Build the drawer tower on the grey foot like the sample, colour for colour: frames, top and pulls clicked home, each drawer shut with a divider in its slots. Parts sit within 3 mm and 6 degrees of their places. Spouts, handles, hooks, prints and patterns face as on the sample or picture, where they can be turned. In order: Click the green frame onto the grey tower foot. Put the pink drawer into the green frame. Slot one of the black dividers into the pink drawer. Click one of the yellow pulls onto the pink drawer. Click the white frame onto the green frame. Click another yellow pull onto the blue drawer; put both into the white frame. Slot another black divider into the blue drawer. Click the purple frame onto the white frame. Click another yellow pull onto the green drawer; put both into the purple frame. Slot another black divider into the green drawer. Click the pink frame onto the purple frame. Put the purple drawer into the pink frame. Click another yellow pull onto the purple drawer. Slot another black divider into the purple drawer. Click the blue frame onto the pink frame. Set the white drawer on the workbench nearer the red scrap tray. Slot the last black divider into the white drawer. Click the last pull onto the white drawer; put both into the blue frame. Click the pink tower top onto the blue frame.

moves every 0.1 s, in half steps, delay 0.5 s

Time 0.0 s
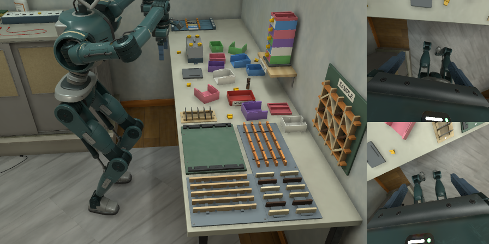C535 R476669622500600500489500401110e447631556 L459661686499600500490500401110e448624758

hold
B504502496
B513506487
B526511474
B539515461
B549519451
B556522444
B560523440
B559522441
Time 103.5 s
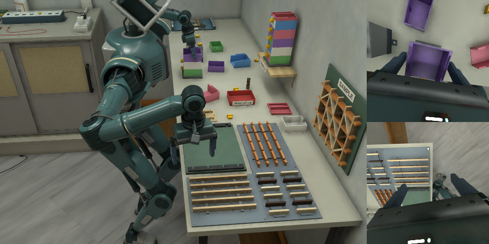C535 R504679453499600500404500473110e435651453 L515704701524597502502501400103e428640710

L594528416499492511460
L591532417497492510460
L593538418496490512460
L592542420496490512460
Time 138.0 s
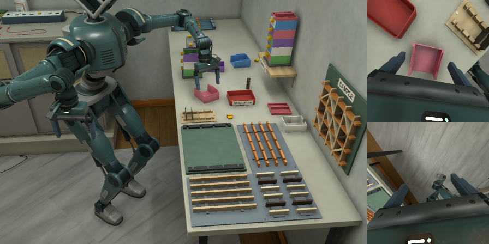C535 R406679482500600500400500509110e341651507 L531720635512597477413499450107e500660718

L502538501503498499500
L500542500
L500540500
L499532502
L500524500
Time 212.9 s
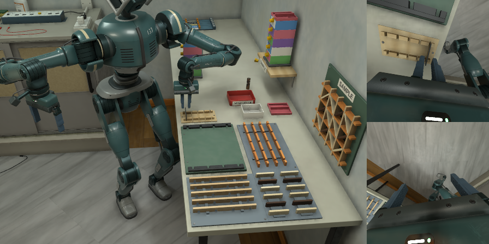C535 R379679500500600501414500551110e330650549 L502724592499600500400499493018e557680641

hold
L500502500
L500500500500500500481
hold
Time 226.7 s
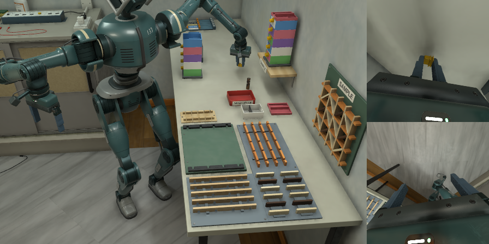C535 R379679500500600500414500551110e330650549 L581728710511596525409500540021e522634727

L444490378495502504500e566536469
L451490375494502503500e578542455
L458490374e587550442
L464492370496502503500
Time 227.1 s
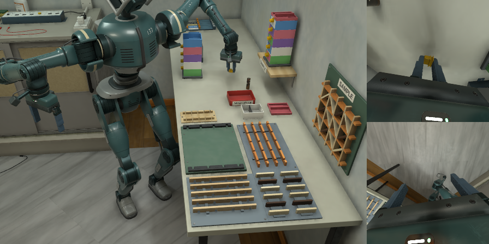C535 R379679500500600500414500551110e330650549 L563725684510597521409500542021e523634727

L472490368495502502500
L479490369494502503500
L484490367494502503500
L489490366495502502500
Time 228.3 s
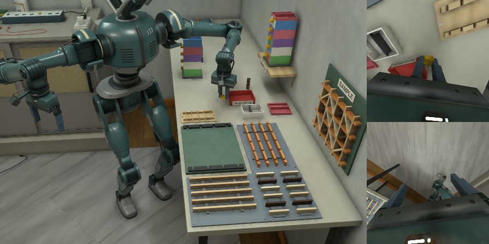C535 R379679500500600500414499551110e330650549 L548720606506599512411500545021e563662675

L526494412494502499500
L519496442
L511498474
L505500491
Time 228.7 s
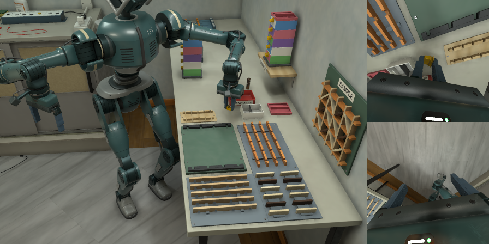C535 R379679500500600500414499551110e330650549 L552718579504599510412499547021e563664650

hold
hold
hold
B502497506
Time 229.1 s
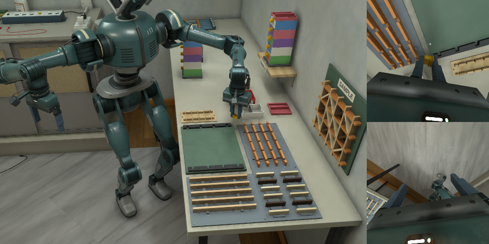C535 R379679500500600500414499551110e330650549 L557716562504600507412500548021e559664633

B507493516
B512487529
B517482540
B521478550
L500500500 B526475559
B529472567
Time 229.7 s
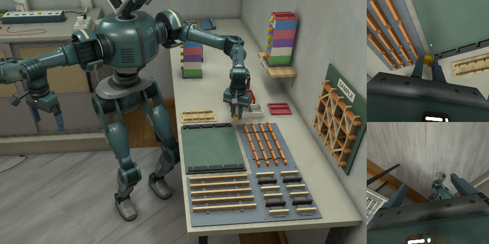C535 R379679499500600500414500550110e330650549 L557716562504600507412501547021e558664633

B532469574
B534467579
B535466581
B536466582
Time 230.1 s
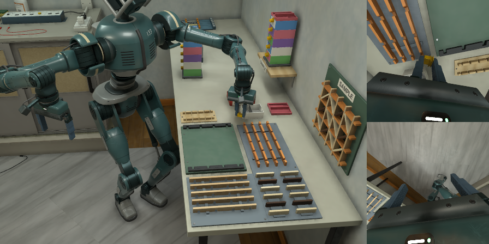C535 R392679485500600500409500541110e339650529 L563716567504600507407501538021e556664637

B535467581
B534468577
B532469573
B529471567
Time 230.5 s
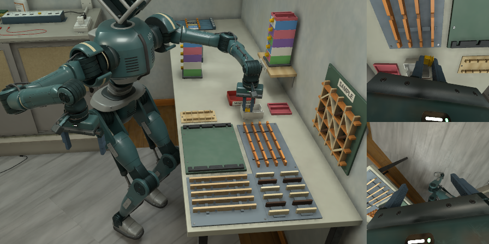C535 R423679462500600500402500521110e361650494 L572716578502600508402501517021e552664645

B525475560
B521479550
B517483540
B512488528
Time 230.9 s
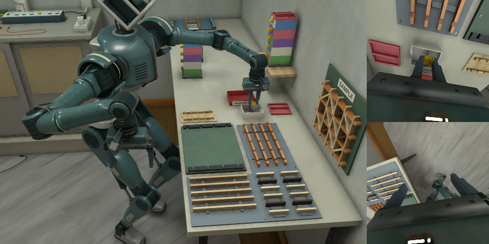C535 R466679443499600500400499495110e403650455 L581717593500600508400501491021e542664654

B507493517
hold
hold
hold
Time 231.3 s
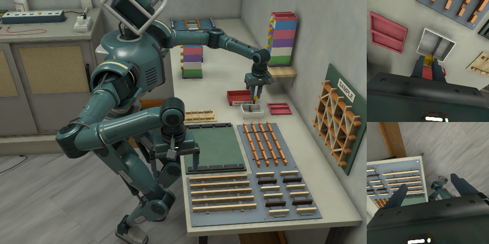C535 R493679437499600500402499480110e424650442 L584717603499600508403501476021e538664657

hold
hold
L509504491
L520510479
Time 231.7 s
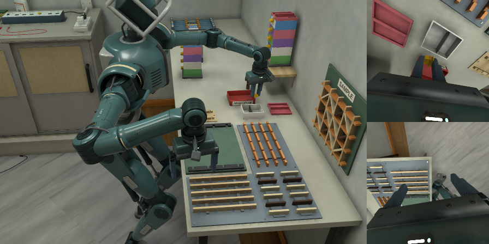C535 R504679437499600500403499474110e434650437 L584717607498600508404500471021e535664658

L537520461500502500500
L547526450500504500500
L539524455
L527516469498502499500
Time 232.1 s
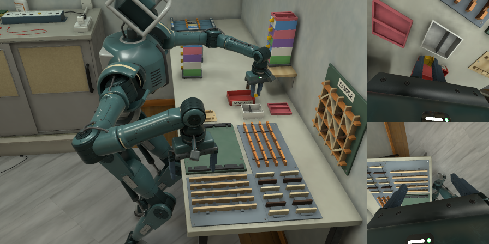C535 R504679437499600500403500474110e434650437 L584717607498600508404501471021e535664658

L515512485
L505512494
L500510500
hold
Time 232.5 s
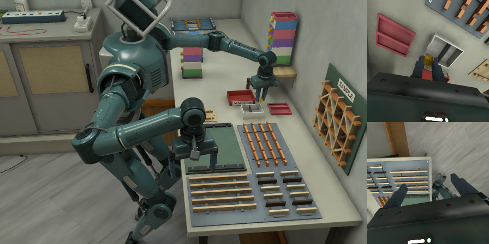C535 R504679437499600500403500474110e434650437 L591720600497600508404500472021e539665648

hold
hold
hold
L502500501
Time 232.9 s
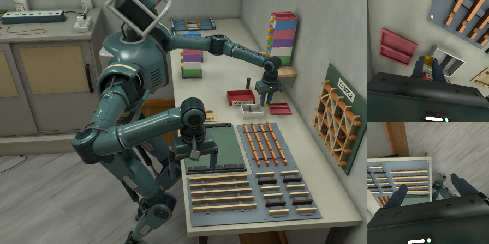C535 R504679437499600500403500474110e434650437 L595723596498600507404500473021e540667642

L503506504502500501500
L501510503
L499512502
L499510502
L499506506
L499502506
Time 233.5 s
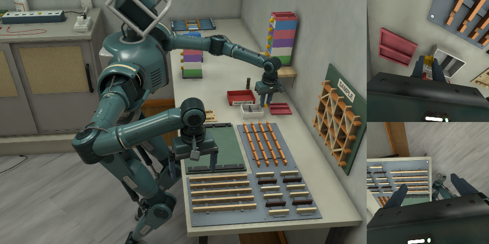C535 R504679437499600500403500474110e434650437 L595724596498600508404500473021e540667642

L495500504502504501500
L493500501505512503500
L493502501508522502500
L495502502508526502500
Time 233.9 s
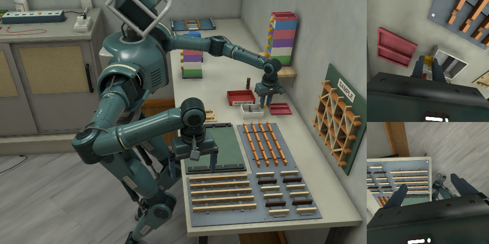C535 R504679437499600500403500474110e434650437 L595726597497600508404500473021e540668642

L495500504510520503500
L497500505511510501500
L500502504513502500500
L501506503515500501500
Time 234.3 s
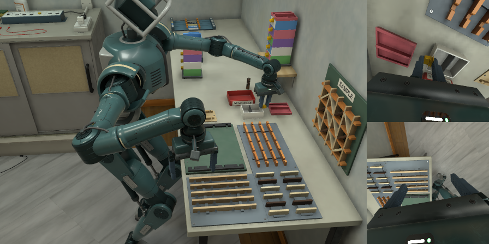C535 R504679437499600500403500474110e434650437 L594727598497599511402499481021e540668642

L500508500517500502500
L500510500520500501500
L500506500515500501500
L500502500
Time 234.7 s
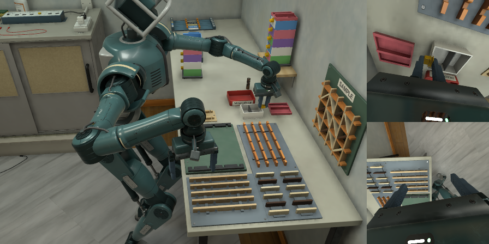C535 R504679437499600500403500474110e434650437 L593727599497598518400499491021e540667640

hold
L500500500500500500500
hold
L500506500
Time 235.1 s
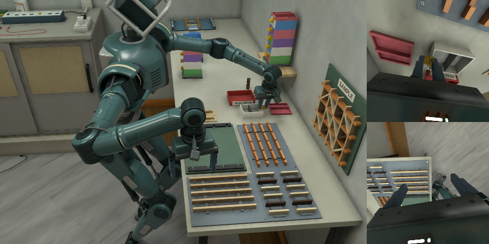C535 R504679437499600500403500474110e434650437 L593728599496595530400499490021e541667634

L500512500
L500516500
L500516500
L499512502
L499512502
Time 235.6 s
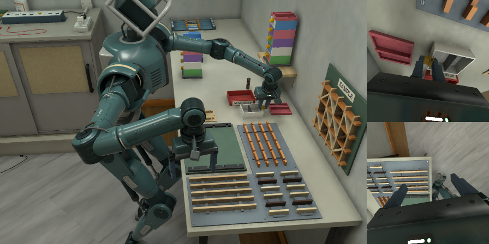C535 R504679437499600500403500474110e434650437 L593728599496595532400499490021e541667632

hold
hold
L499494502
L498470499
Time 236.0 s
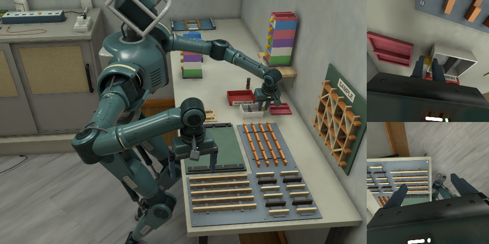C535 R503679437500600500403500474110e434650437 L593731599496595532400499490021e541668632

L490430488500494500500e505464507
L476398476500488500500e509448505
L453388478502478501500e505440516
L431392486501466503500e503424529
Re499498502 L412402496501458503500e495410545
L397412507501450503500e487408554
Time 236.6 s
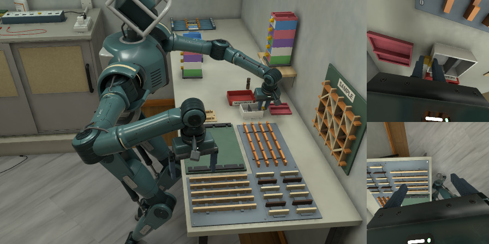C535 R504679437499600500403499474110e434650437 L593727599496595532401499490021e542665633

L388424516501444503500e476406562
L383430524500440504500e465408570
L382438535500436504500e458430580
L384446545500434504500e452460590
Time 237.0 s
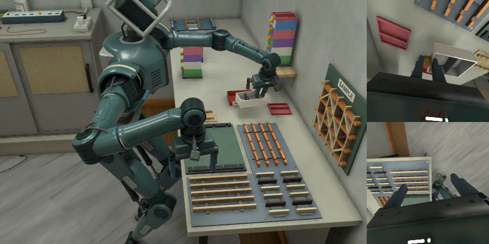C535 R504679437499600500403500474110e434650437 L584707594492595531403499476021e543655636

L386452553498432504500e442480601
L389456561498430504500e431490606
L394460568498430504500e417500610
L399462576500428504500
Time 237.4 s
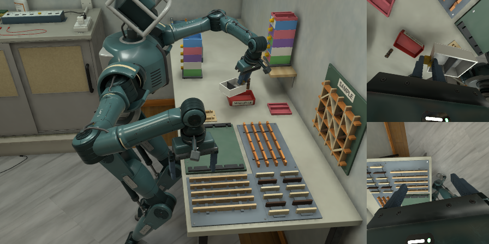C535 R504679437499600500403499474110e434650437 L562690597481595526419500442021e538635649

L406466584498428504500
L412470589498428504500
L420472596498428504500
L430476594498432504500
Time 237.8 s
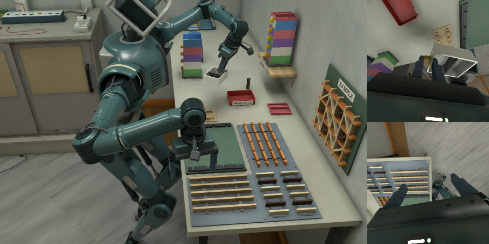C535 R504679437499600500403499474110e434650437 L536679610469594512460498408021e522629675

L456484567499454502500
L480492534501478503500
L493496517501490503500
L496498512500492500500
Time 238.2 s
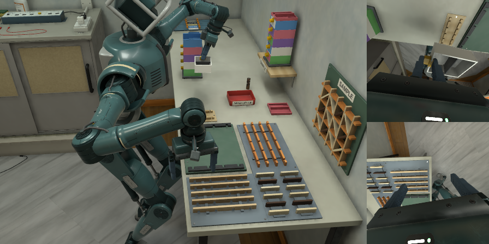C535 R504679437499600500403500474110e434650437 L519673625466594496504497400021e504636692

L493498512498492499500
Re500502500 L493498512498492499500e478504504
L495496513500490500500e474500502
L494496515500490500500e470494505
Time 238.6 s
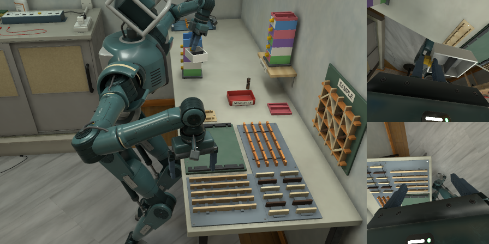C535 R504679437499600500403500474110e434650437 L509669639468594485537497407021e484649702

Re498496499 L493496517500490500500e468492506
Re500500500 L493498514500492500500e470492505
L493498512500492500500
L495496513500492500500
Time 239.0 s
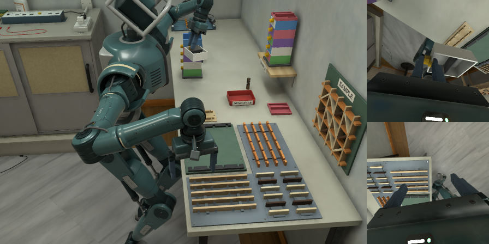C535 R504679437499600500403499474110e434650437 L508669641469594482542496409021e482650702

L495496513500492500500
L493496512500492500500
L493496512500492500500e470494500
L493496514500492500500
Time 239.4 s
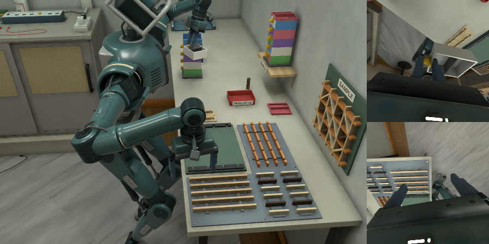C535 R504679437499600500403500474110e434650437 L506668645471594481548497413021e474649704

L487494534499482502500
L477488574497458501500e377474489
L468486608497440501500e333444469
L467484623498436499500e340422447
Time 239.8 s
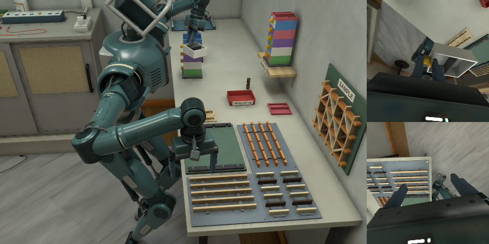C535 R504679437499600500403500474110e434650437 L505667648472594479554497416021e470648704

L477486626501436498500e379418438
L484488629500436500500e424440451
L488494629500438500500
L494502628500442500500
